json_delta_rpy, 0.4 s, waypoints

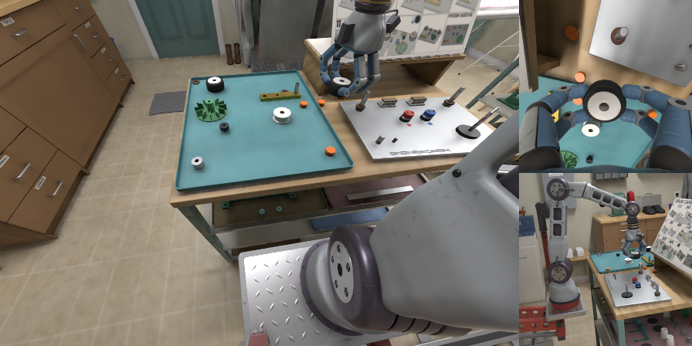R 711 -88 83, 0 1 -100, -96 -28 0, 41, tips 19 -29 135, 18 28 130, -18 26 129, -18 -29 130. Base. Camera 318 179 317, 57 -9 -81, -16 -99 0

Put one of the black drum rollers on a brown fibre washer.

{"arm": {"position": {"x": -6.1, "y": -59.9, "z": 12.7}, "rotation": {"roll": -0.6, "pitch": 0.5, "yaw": -5.3}, "grip": 0.21, "thumb": {"thumb_x": -0.7, "thumb_y": 10.5, "thumb_z": -3.4}, "index": {"index_x": 0.0, "index_y": -18.7, "index_z": -8.3}, "middle": {"middle_x": 0.0, "middle_y": -18.1, "middle_z": -7.9}, "ring": {"ring_x": 0.0, "ring_y": 21.9, "ring_z": -10.2}}}
